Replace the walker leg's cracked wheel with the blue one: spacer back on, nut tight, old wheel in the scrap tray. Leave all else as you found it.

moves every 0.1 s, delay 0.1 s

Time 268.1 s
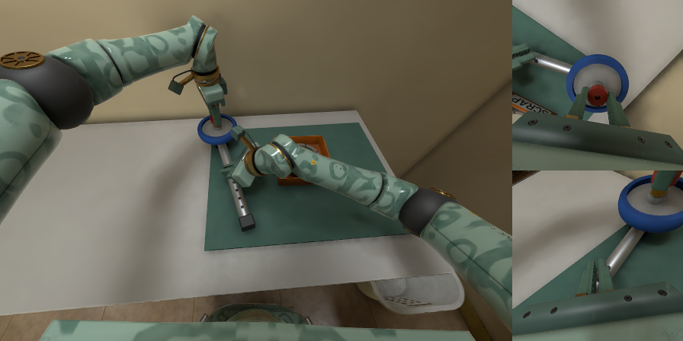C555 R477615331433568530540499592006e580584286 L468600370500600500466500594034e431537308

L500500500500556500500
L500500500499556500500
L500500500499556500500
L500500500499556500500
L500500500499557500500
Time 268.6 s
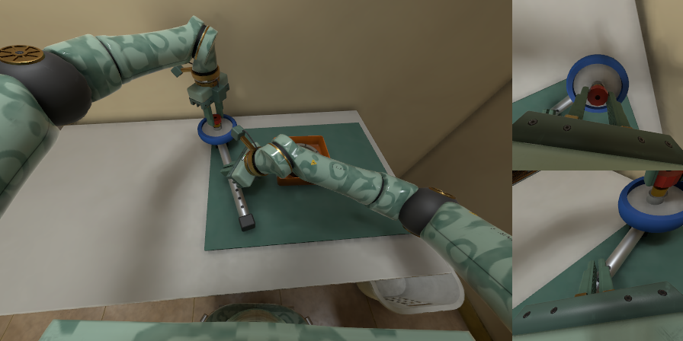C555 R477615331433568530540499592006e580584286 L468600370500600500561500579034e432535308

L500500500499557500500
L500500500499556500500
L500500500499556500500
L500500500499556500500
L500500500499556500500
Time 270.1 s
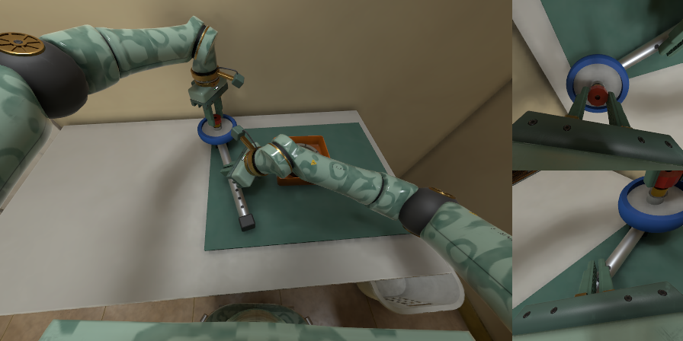C555 R477615331433568530540499592006e580584286 L468600370500600500447500415034e433532308

L500500500500556500500
L500500500500553500500
L500500500500534500500
L500500500500513500500
hold
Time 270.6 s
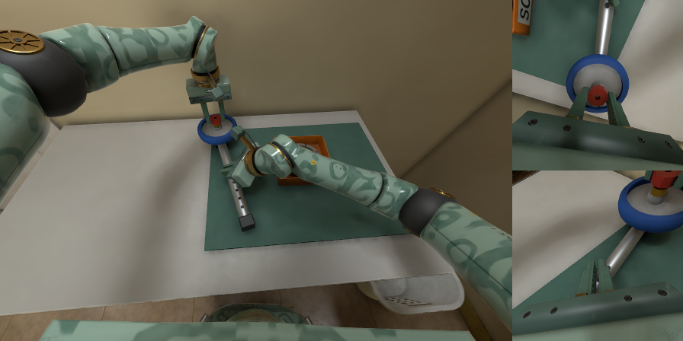C555 R477615331433568530540499592006e580584286 L468601370500600500402500479034e433531308

hold
L500500500500492500512
L500500500500481500500
L500500500500465501500
L500499499500451501500
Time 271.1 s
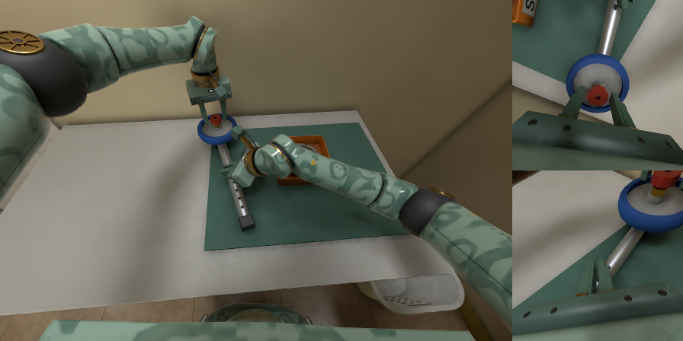C555 R477615331433568530540499592006e580584286 L468601370500600500408500462046e433531308

L500499499500444500500
L500500500500443500500
L500500500500443500500
L500500500501443500500
L500500500501443500500
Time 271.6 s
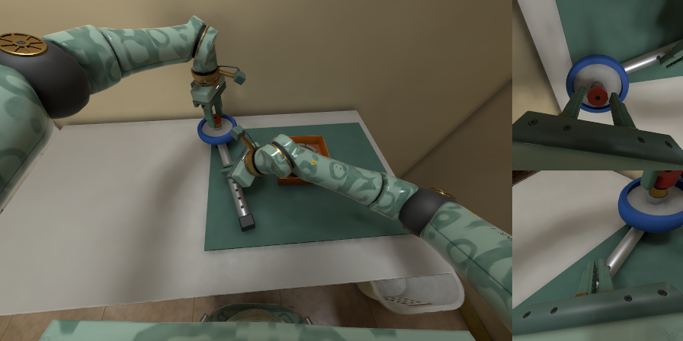C555 R477615331433568530540500592006e580584286 L468600370500600500482500402046e434532308

L500500500500443500500
L500500500500443500500
L500500500500443500500
L500499500500442501500
L500499500500442501500
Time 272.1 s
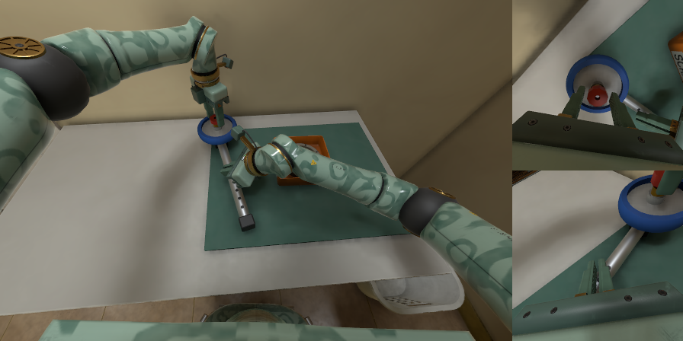C555 R477615331433568530540499592006e580584286 L468601370501600500575499434046e433533308

L500499500501443500500
L500500500501443500500
L500500500500443500500
L500500499500443501500
L500500499500443501500
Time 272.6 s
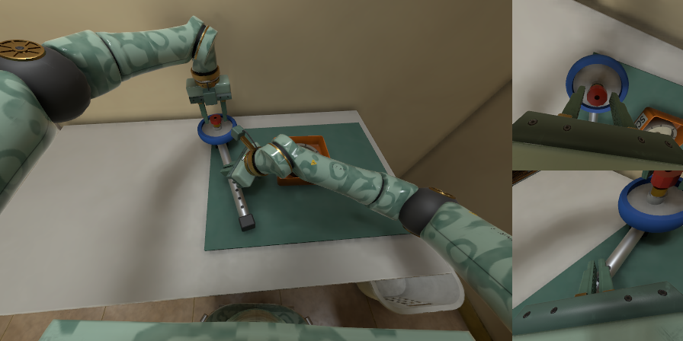C555 R477615331433568530540499592006e580584286 L468600370500600500595500530046e432534308

L500500499500443500500
L500500500500443500500
L499500500500443500500
L500499500501443500500
L500499500501443501500
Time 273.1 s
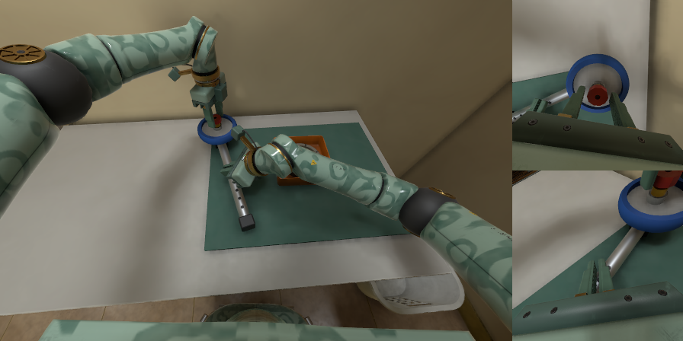C555 R477615331433568530540499592006e580584286 L468601370500600500523500597046e432535308

L500500500500442500500
L501500500500442500500e500507500
L500500499500443500500
L500500499500446500500
L500499500500457500500
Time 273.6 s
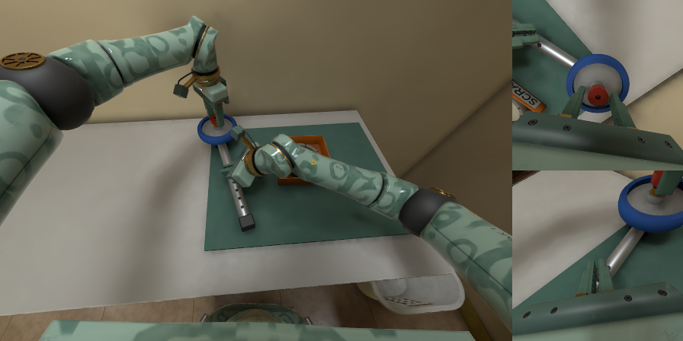C555 R477614331433568530540499592006e580583286 L468600369500600500429500570046e432537308

L500500500500475500476
L500500500500509500500
L500500499500539500500
L500500499500553500500
L500500499499556500500
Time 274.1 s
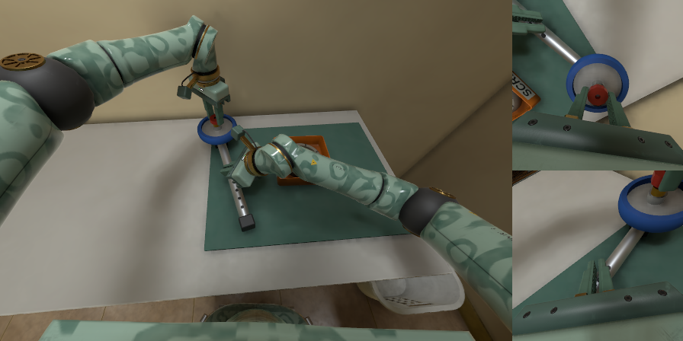C555 R477614331433568530540500592006e580583286 L468600370500600500432500573034e431537308

L500500499499557500500
L500500500500556500500
L500500500499556500500
L500500500499556500500
L499500500499556500500
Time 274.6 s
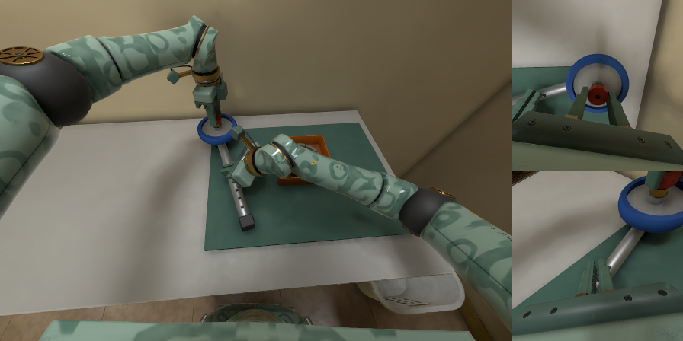C555 R477614331433568530540499592006e580584286 L468600370500600500526500597034e432536308

L499500500499556500500
L499500500499556500500
L500500500500556500500
L500500501500556500500
L500500501500556500500
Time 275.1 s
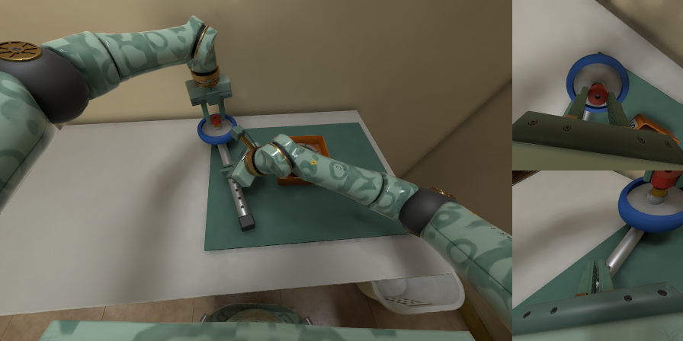C555 R477614331433568530540499592006e580584286 L468600369500600500596500529034e432534308

L500501501500556500500
L500501501500557500500
L500501501500557500500
L500501501500556500500
L500501500500556500500
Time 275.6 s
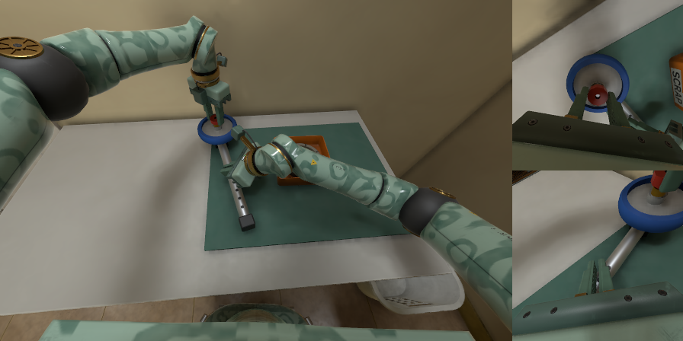C555 R477614331433568530540499592006e580584286 L468600370500600500576500435034e432533308

L500500500500556500500
L501501500499556500500
L501500500499556500500
L501501500500557500500
L500501500500557500500
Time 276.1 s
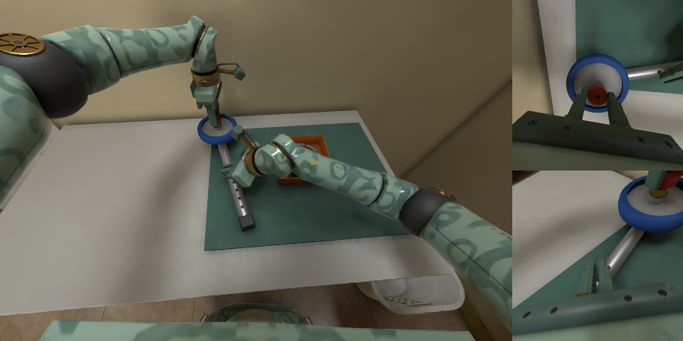C555 R477614331433568530540499592006e580584286 L468600370500600500485500401034e433532308

L500501500499556500500
L501501499499556500500
L501501499499556500500
L500501499499552500500
L500500499499534500500
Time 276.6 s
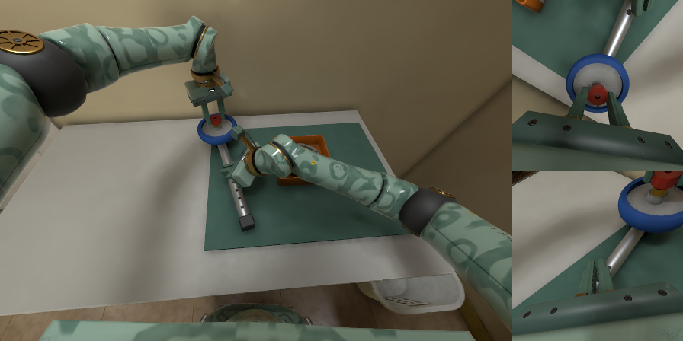C555 R477614331433568530540499592006e580584286 L468600370500600500408500460034e433531308

hold
hold
hold
L500500499500492500512
L500500499500482500500
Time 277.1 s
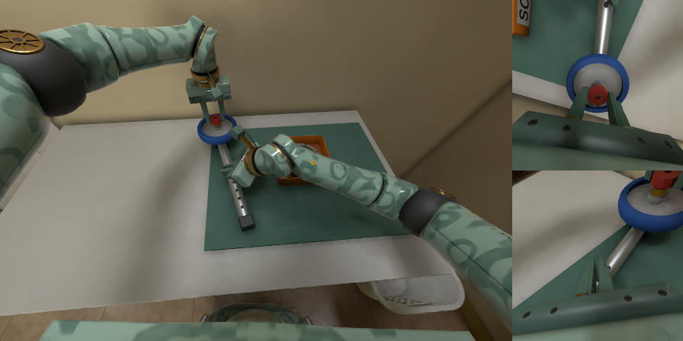C555 R477614331433568530540499592006e580584286 L468600370500600500402500478035e433531308

L500500500500467501500
L500500500500455501500
L500500500500449500500
L500500500500448500500
L500500500500447500500
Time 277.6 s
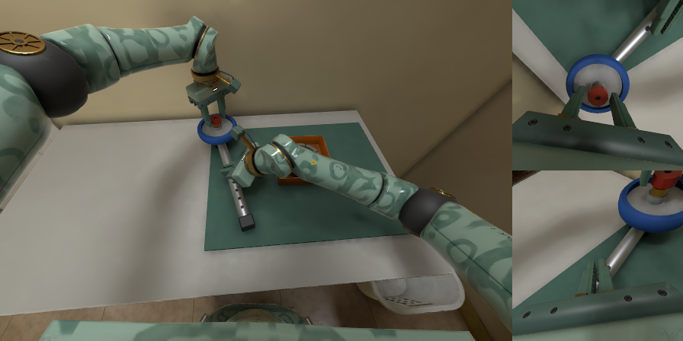C555 R477614331433568530540499592006e580584286 L468601370500600500440500420046e433532308

L501499500500448500500
L500499500501448500500
L500500499501448500500
L500500499500448500500
L500500500500450500500
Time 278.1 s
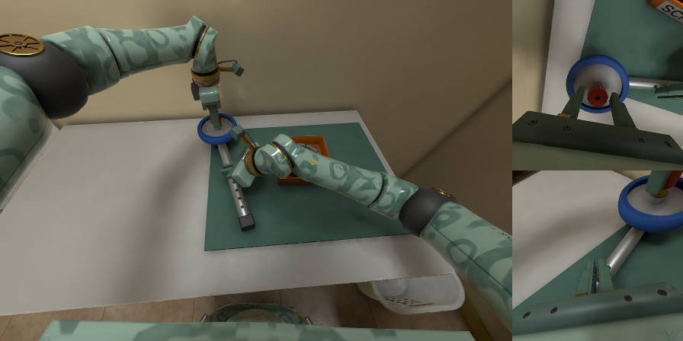C555 R477614331433568530540499592006e580584286 L468601370500600500529500404046e433532308

L500500500500460500500
L500500500500473500500
L500499500500486500500
hold
hold
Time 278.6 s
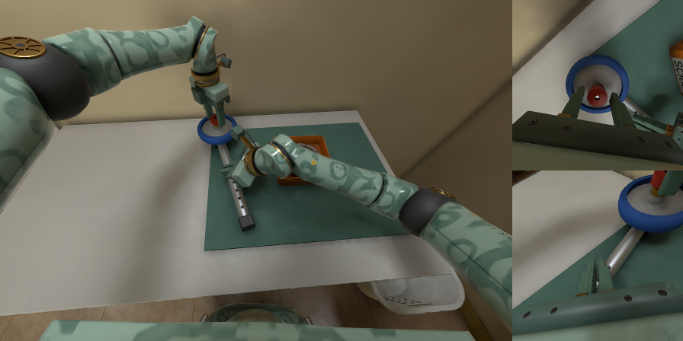C555 R477614331433568530540499592006e580584286 L468601370500600500573500432046e433533308

L499500500500501500475
hold
hold
hold
L500500500500503500500
L500500500500522500500
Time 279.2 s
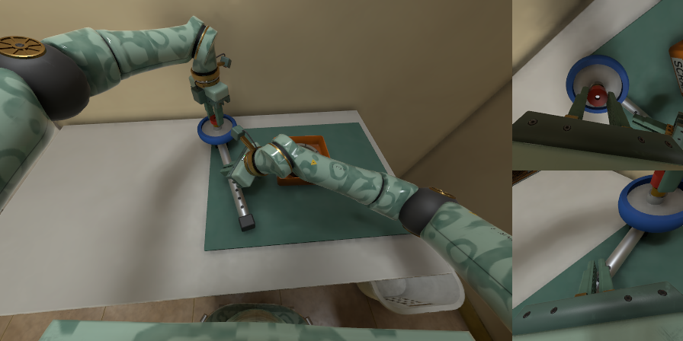C555 R477614331433568530540499592006e580584286 L468601370500600500573500432034e433533308

L500500500500542500500
L500500500500546500500
L500500500500540500500
L500500500500537500500
L499500500500537500500
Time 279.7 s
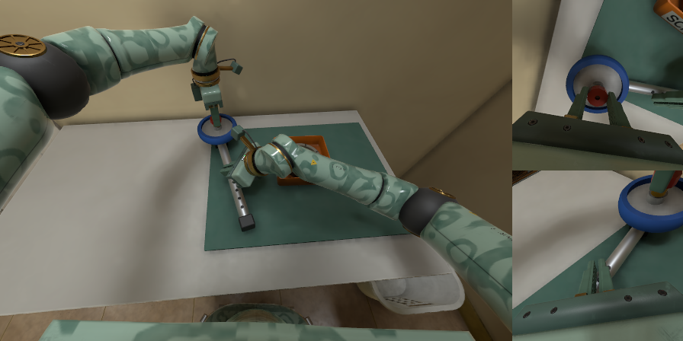C555 R477614331433568530540499592006e580584286 L468601370500600500525500403035e433532308

L499500500500537500500
L500500500500534500500
L500500500500523500500
L501500500500511500500
L501500499
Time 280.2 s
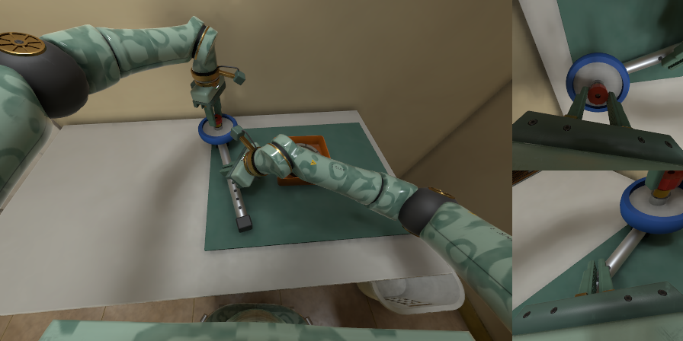C555 R477614331432567530540500592006e580584286 L468601370500600500471500404035e433532308

hold
L500500499500502500520
hold
hold
hold
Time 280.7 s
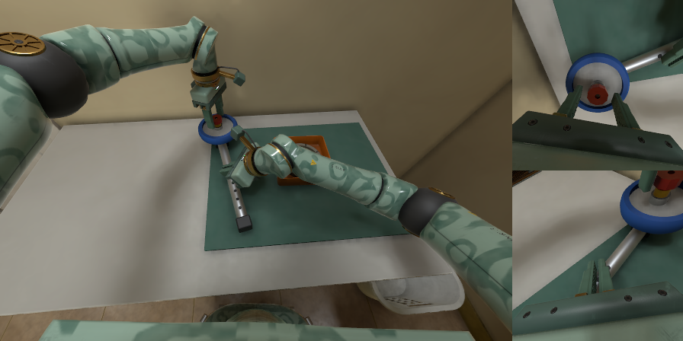C555 R477614331432567530540500592006e580584286 L468601370500600500468500405054e433532308

L500498500
L500490500
R503501500 L500481499
R503491500 L499474495506500499500
R503479500 L497472488512500497500
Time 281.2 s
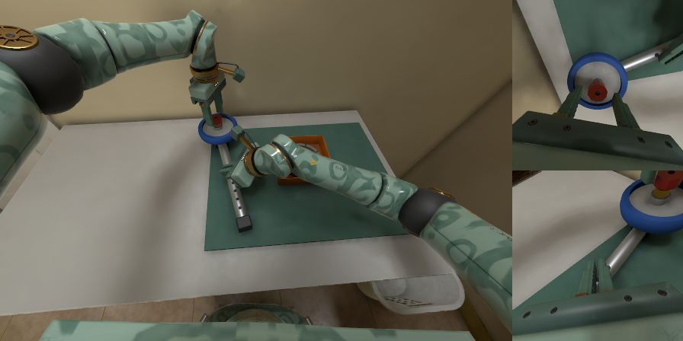C555 R477614331432567530540500592006e580584286 L468597370500600500467500406054e433530308

R507463497 L494474475516500496500
R516455492500500500540 L492481463515500496500
R529460487500500500540 L493488456513500497500e449492478
R538472484500500500532 L493494456510500498500e458497479
R536485484 L493498465507500498500e470498483
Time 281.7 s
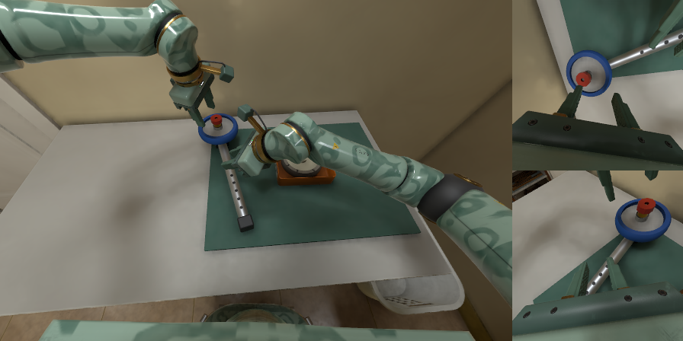C555 R484598328433568530540500592047e587576289 L465586356505597525468525409054e407520299

R528494487 L495500475505501499500
R515499493 L498501487
L499501495500500500500
hold
hold
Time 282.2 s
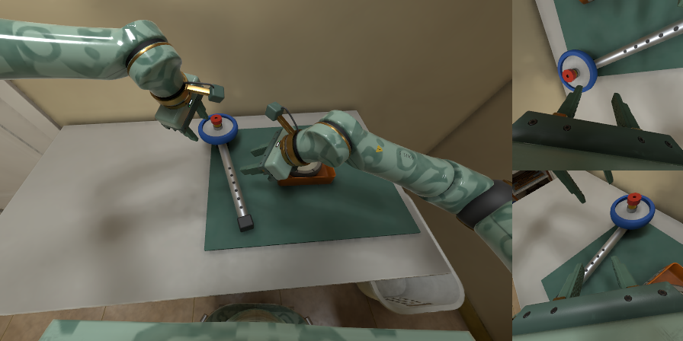C555 R495594323433568530540500592050e599573284 L463585345507594534468534412054e397519294

L500500499500500500500
hold
hold
hold
hold
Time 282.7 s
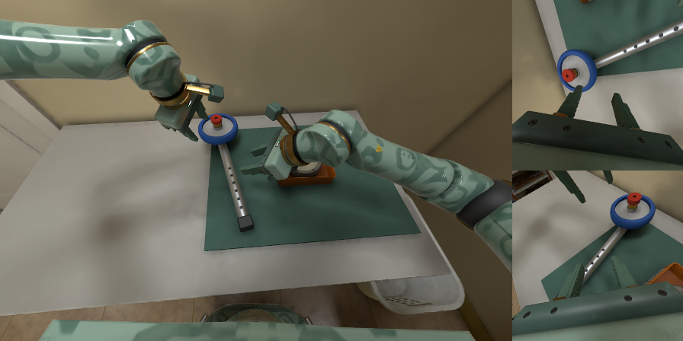C555 R495594323433568530540500592050e599573284 L463585345507594533468534411054e397519294

hold
hold
hold
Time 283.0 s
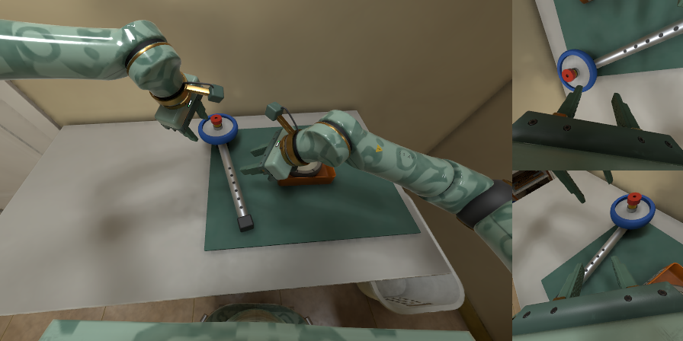C555 R495594323433568530540500592050e599573284 L463585345507594533468534411054e397519294

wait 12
R500499499
done
